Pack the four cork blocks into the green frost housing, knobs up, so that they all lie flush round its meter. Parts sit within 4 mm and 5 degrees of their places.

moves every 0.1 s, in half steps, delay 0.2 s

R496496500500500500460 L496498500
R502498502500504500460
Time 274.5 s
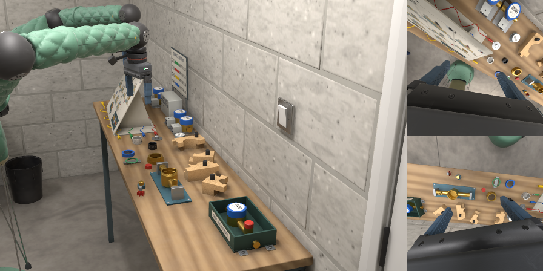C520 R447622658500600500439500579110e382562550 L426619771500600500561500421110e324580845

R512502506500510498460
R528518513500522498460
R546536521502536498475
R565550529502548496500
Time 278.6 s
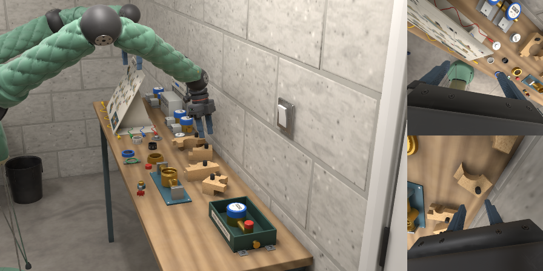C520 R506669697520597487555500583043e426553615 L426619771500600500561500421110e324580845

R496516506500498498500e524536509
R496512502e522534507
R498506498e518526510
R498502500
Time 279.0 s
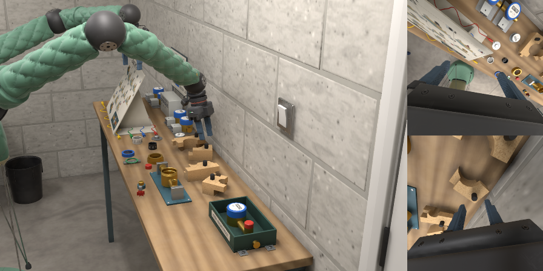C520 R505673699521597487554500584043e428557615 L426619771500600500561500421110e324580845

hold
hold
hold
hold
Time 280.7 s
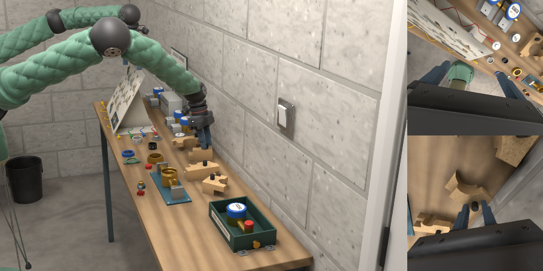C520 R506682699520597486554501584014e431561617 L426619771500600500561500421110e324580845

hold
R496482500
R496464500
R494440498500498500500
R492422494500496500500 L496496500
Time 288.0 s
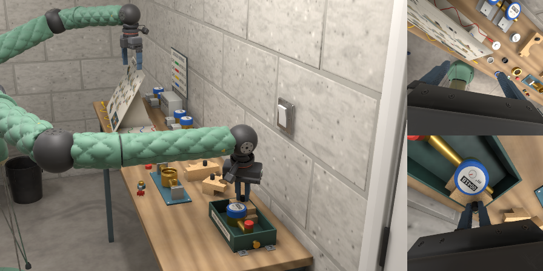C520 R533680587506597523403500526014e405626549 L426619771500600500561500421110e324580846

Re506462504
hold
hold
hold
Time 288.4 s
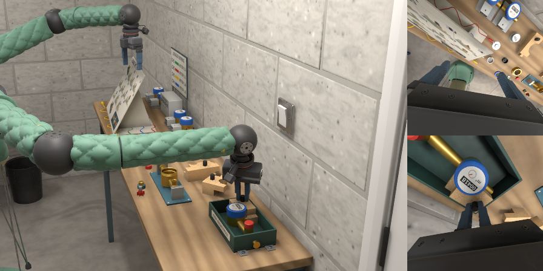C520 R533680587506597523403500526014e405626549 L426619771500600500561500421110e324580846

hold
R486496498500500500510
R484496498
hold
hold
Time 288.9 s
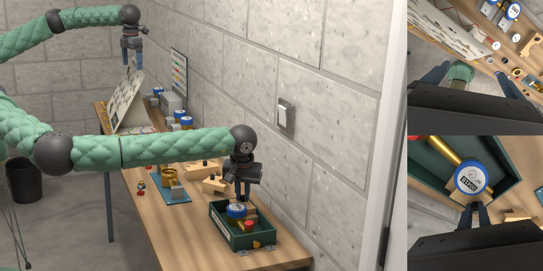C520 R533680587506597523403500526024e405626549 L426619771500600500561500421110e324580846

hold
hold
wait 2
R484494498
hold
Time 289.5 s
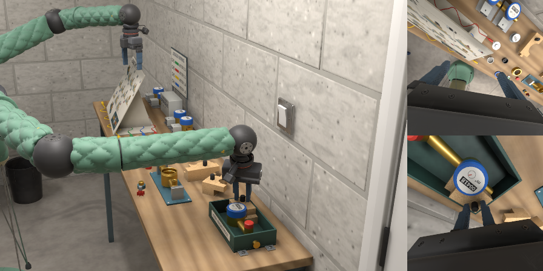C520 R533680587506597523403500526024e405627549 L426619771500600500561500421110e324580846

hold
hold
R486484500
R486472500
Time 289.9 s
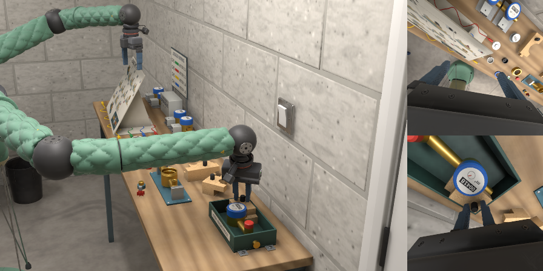C520 R533680587506597523403500526024e404628549 L426619771500600500561500421110e324580846

R484456502500502500500
R482446508500506500519
R479452525500516500500
R473470545498526500500e498510500
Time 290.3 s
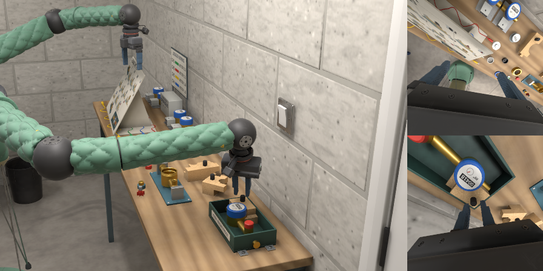C520 R532672588507597523404500528024e404629549 L426619771500600500561500421110e324580846

R467484565496540500500e502518502
R462492583496554502500
R456496593496562502500
R456498597496562504500
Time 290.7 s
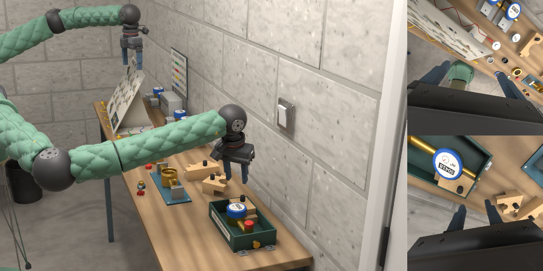C520 R527668601512598518417500556043e403639548 L426619771500600500561500421110e324580846

R454496599498564504500
R452494595498564504500
R452496591500564504500e522340515
R456494591500566504500e529302535
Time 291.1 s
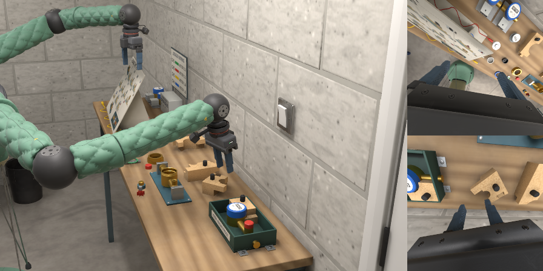C520 R518669623516598507453501588043e404631549 L426619771500600500561500421110e324580846

R456492595500566504500e535314555
R454494597502562506500e542350571
R458496589502558506500e542384575
R466498575502552504500
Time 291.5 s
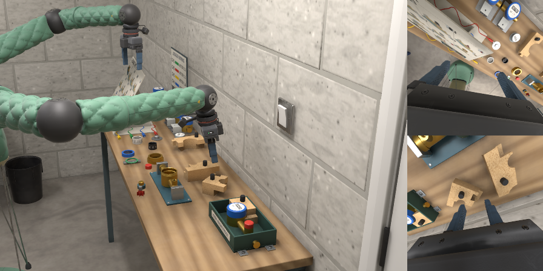C520 R508669646514599498505501600043e409597557 L426619771500600500561500421110e324580845

R475504557502538502500
R483512532502524502500
R488514516
R494514504
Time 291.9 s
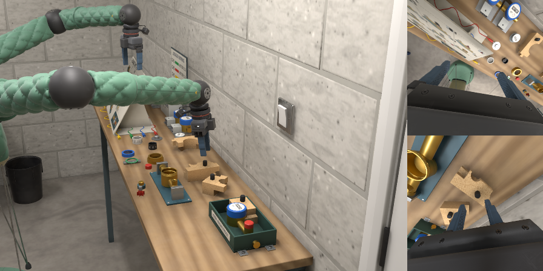C520 R504671656512599495528501596043e414585566 L426619771500600500561500421110e324580845

R496508500500500500500
R496502500
R496498500 L496498502
hold
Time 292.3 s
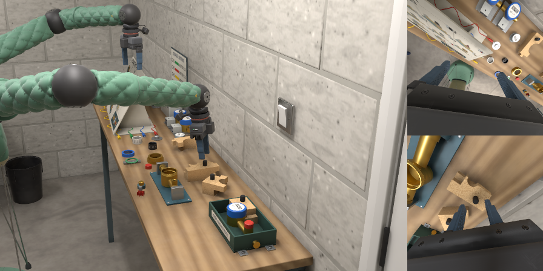C520 R504674657511599495530501595043e415585568 L426619771500600500561500421110e324580845

hold
R498494498
hold
hold
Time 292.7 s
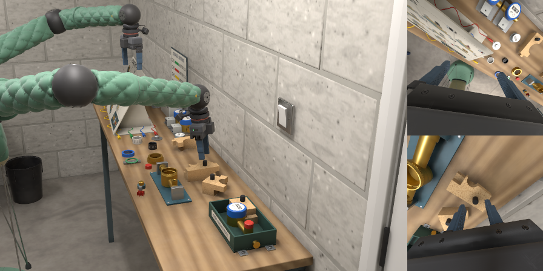C520 R504674657511599496530501595043e415585567 L426619771500600500561500421110e324580845

R498496500
hold
hold
hold
R498506498502502498486
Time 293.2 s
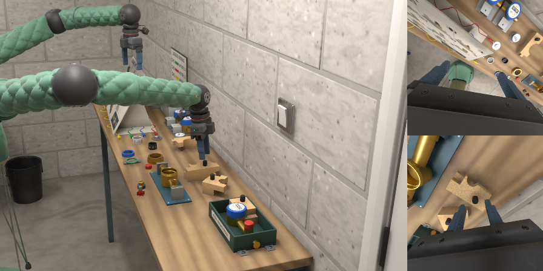C520 R504674657511599496530501595043e415585568 L426619771500600500561500421110e324580845

R500518500
R500526500
R500524500
R496518500
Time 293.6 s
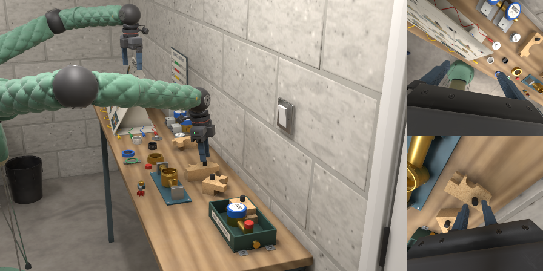C520 R505678657512599496530500595029e416586568 L426619771500600500561500421110e324580845

R496508500
R496502498
hold
hold
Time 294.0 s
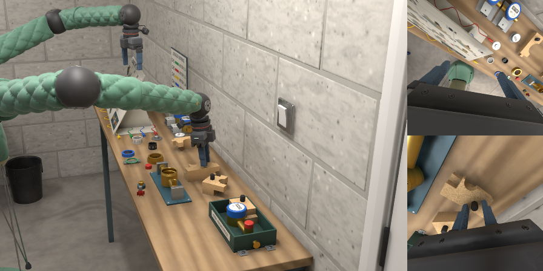C520 R505682657512599496531500595029e417587569 L426619771500600500561500421110e324580845

R496496500500500500470
hold
hold
hold
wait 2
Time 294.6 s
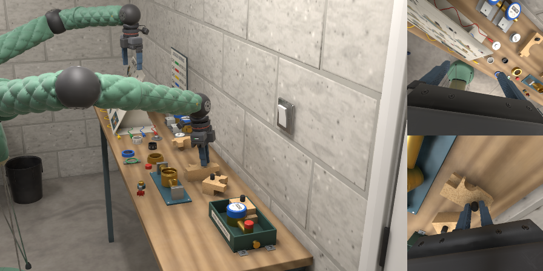C520 R505682657512599496530500595014e417587569 L426619771500600500561500421110e324580845

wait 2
R498480498
R498460498
R498434496
R498416492500496500500
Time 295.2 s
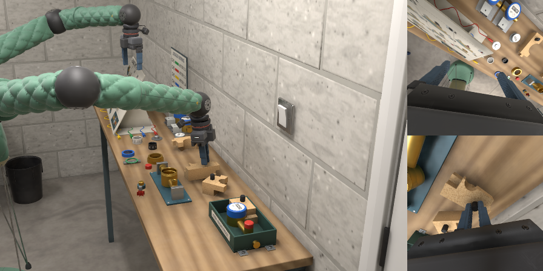C520 R505677657512599496530500595014e416586568 L426619771500600500561500421110e324580845

R503414476500488500500
R513428456500480500500
R524454431500470500500
R530478415498462500500
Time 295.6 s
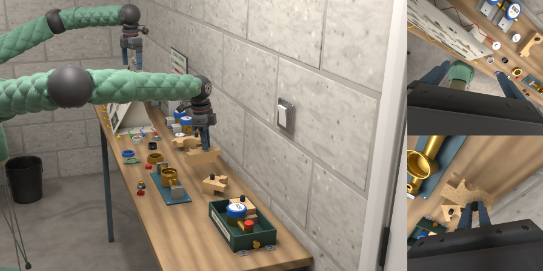C520 R507661650512599498519499598014e412587563 L426619771500600500561500421110e324580845

R538490395498454500500
R539494383500448500500
R537496379500446500500e487588470
R535496375498444498500e494592480
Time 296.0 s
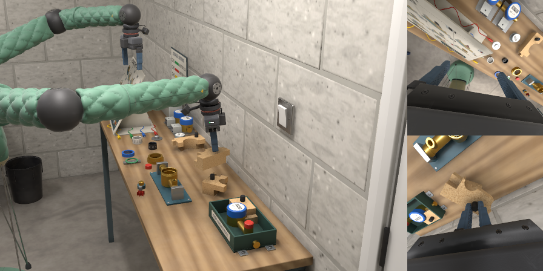C520 R516659630512599502488499599014e407603553 L426619771500600500561500421110e324580845

R535496375498444498500e498560492
R537498379498446500500e502514498
R537496377498444500500e502472504
R537494373498442498500e506438508
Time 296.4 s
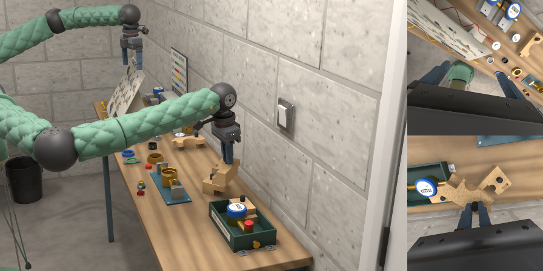C520 R526660602509599508446499584014e405624549 L426620771500600500561500421110e324580846

R537490373500444498500e510408514
R533492385500450498500e517384526
R530492399498454498500e527386539
R526488415498462496500e533412545
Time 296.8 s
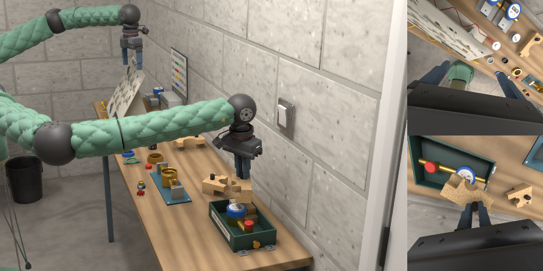C520 R536660576505599512416498555014e406613550 L426619771500600500561500421110e324580846

R517492438498472498500
R509498456498478498500
R501508474
R496520488500496500500
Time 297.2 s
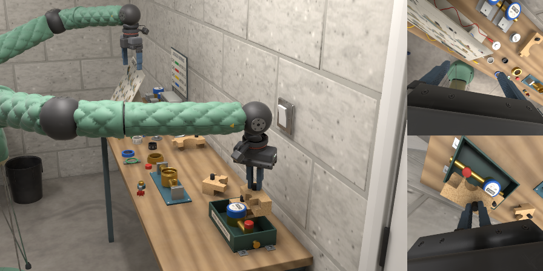C520 R541660564504599512407499538014e410602556 L426619771500600500561500421110e324580846

R492520498500498500500
R490514500
hold
R490496500
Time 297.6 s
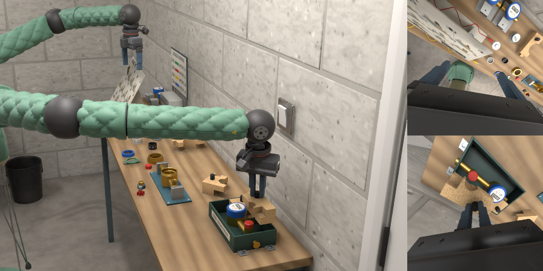C520 R541666563504599512407499536014e411603557 L426619771500600500561500421110e324580846

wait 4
R490494498
hold
hold
hold
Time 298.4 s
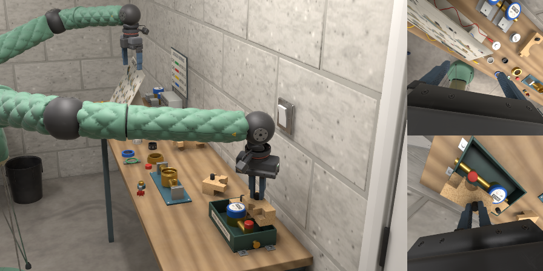C520 R541666563504599512407499536014e411604557 L426619771500600500561500421110e324580846

R490496500
R488496500
R486500498
R488504498
R488506500
R490504500
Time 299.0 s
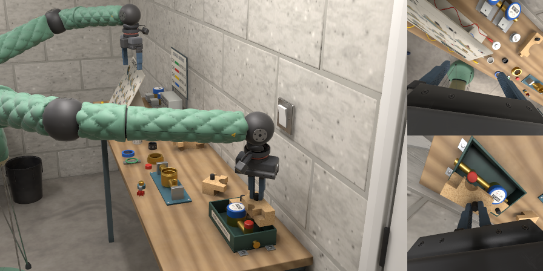C520 R541667563504599512407499536014e411605556 L426619771500600500561500421110e324580846

R490506498
R490506500
R490506500
R490504498
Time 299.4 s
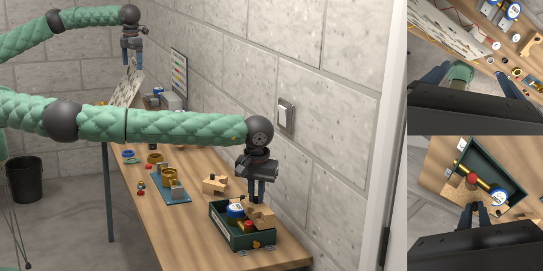C520 R541670563504599512407499536014e411606556 L426619771500600500561500421110e324580846

R490504498
R490504500
R490504500
R490504500
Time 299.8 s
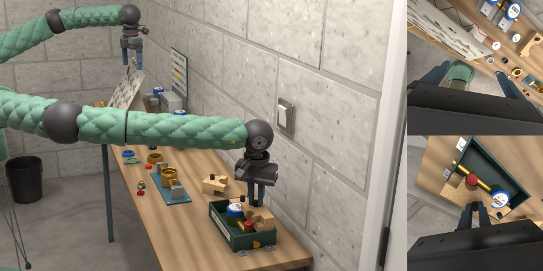C520 R541672563504599512407499536014e411606556 L426619771500600500561500421110e324580846

R490506498
R490506498
R490504498
R490504500
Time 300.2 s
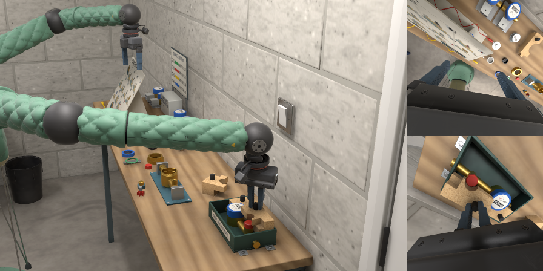C520 R541675563504599512407499536014e411607556 L426619771500600500561500421110e324580846

R490504500
R490504500
R490504498
R490504498
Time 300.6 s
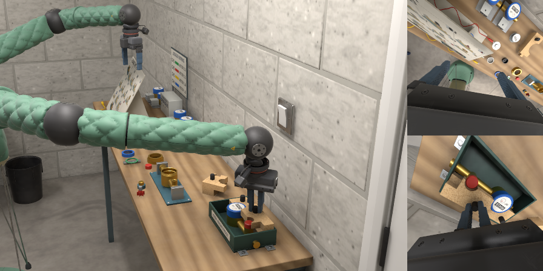C520 R541677563504599512407499536014e411607556 L426619771500600500561500421110e324580846

R492504500
R492504500
R492504500
R490502498
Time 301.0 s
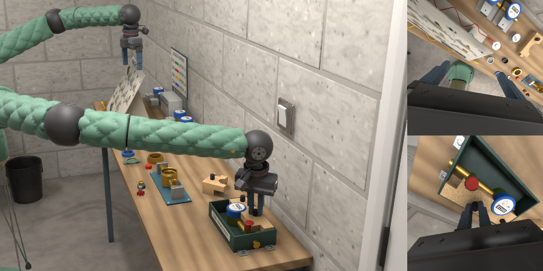C520 R541679563504599512407499536014e412607557 L426619771500600500561500421110e324580846

hold
hold
R490496500500500500510
R490496500500500500509
hold
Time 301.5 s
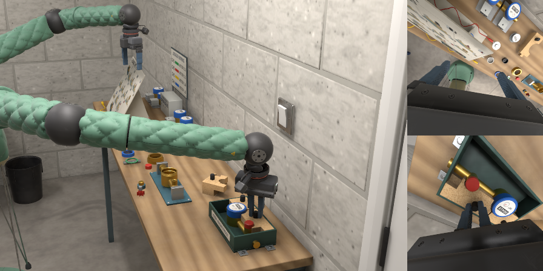C520 R541680563504599512407500536014e412608557 L426619771500600500561500421110e324580846

hold
hold
hold
hold
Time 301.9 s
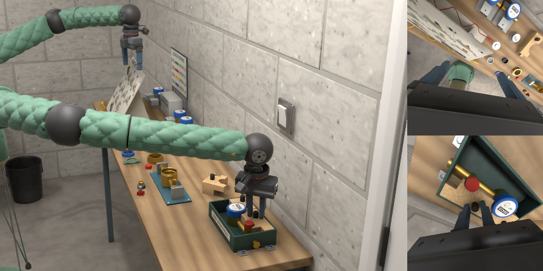C520 R541681563504599512407499536023e412608557 L426619771500600500561500421110e324580846

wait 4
R490494500
hold
hold
R490484500
R490472500
R488454502498502500500
R486444506498506500520
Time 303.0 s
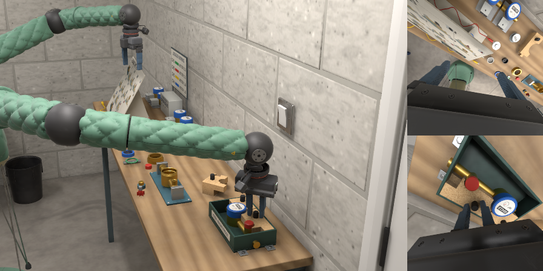C520 R541678563504599512407499536023e411607556 L426619771500600500561500421110e324580846

R480448520498514502500
R473464535496524502500
R463480557494536504500
R456492571494546506500
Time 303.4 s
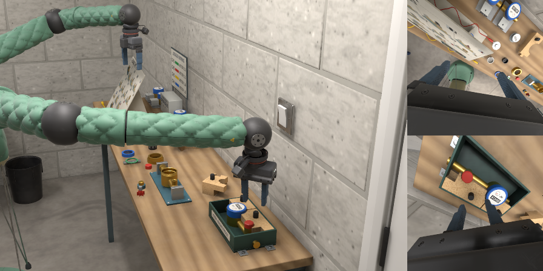C520 R539669568504600509411500546043e409607554 L426619771500600500561500421110e324580846

R448496583492554506500e496486498
R446494589492558506500e504462508
R444492593494562508500
R446494593494562510500
